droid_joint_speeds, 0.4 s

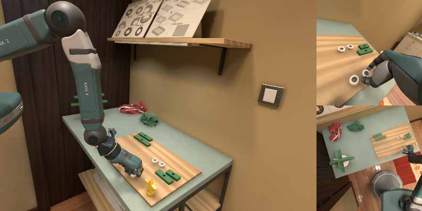R joints 14 56 119 -37 30, 559 -91 36, 20 26 -94, 80 -60 1, 11, tips 15 28 124, 16 64 125, 6 44 72. Torso joints 756. Base. Camera 413 -659 520, 35 88 -30, 93 -35 8

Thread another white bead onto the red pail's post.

[-0.30, -0.41, 0.33, 0.08, 0.00, 1.00, 0.000, 0.002, 0.000, 0.000, 0.000, 0.000, 0.000, 0.000, -0.007, 0.000, 0.000, 0.000, 0.000]
